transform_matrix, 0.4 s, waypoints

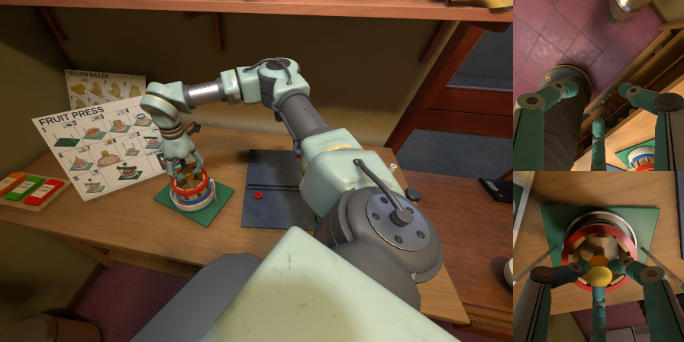R 535 -240 132, 2 0 -100, -96 26 -2, 28, tips 0 -21 146, 20 11 146, -19 11 146. L 473 295 218, 0 0 -100, 98 18 0, 60, tips 0 38 147, 33 -19 147, -33 -19 146. Base. Head -49 46. Camera 79 -61 585, 45 -53 -72, -76 -65 0
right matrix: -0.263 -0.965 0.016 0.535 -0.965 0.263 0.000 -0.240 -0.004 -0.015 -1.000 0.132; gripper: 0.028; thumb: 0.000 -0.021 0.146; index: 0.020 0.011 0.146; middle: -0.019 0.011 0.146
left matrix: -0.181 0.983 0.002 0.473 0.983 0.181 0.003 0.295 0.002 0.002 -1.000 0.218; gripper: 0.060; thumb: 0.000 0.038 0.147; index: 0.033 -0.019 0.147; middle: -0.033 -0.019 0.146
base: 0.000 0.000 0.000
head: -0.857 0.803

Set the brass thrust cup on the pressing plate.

right matrix: -0.263 -0.965 0.016 0.534 -0.965 0.263 0.000 -0.239 -0.004 -0.015 -1.000 0.126; gripper: 0.014; thumb: 0.000 -0.003 0.137; index: -0.003 -0.004 0.132; middle: 0.004 -0.001 0.133
left matrix: -0.182 0.983 0.003 0.472 0.983 0.182 0.004 0.295 0.003 0.003 -1.000 0.218; thumb: 0.000 0.039 0.147
